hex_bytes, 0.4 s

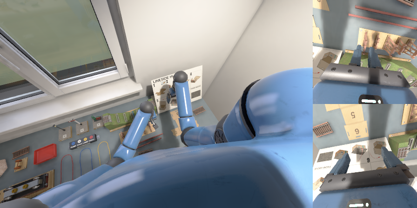R 132 726 447, 0 100 0, -93 0 -36, 94. L -50 793 294, 0 100 0, -93 0 -36, 24. Base. Camera 919, 0 87 49, 100 0 0

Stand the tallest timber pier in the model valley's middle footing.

8008008008008008000007FE8028D2800800800CF8800800800
